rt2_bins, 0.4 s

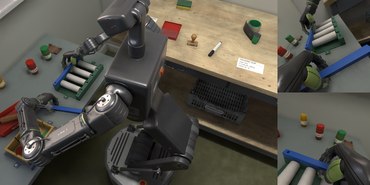R 495 -134 57, 16 43 -89, 98 -14 11, 18, tips 14 28 124, 23 61 125, 3 61 125, -10 43 56, -22 42 51. L 459 105 17, -12 -9 -99, -17 98 -7, 25, tips 15 -25 125, 24 -65 126, 6 -65 126, -10 -40 66, -22 -39 59. Base. Camera -201 628 1147, 19 -55 -81, -95 -33 0

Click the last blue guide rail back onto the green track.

0 128 128 137 128 128 128 146 129 122 128 128 137 128 130 136 128 128 126 135 128 127 132 128 128 128 128 128 128 240 128 124 127 128 132 127 128 130 127 128 128 128 128 128 128 128 128 128
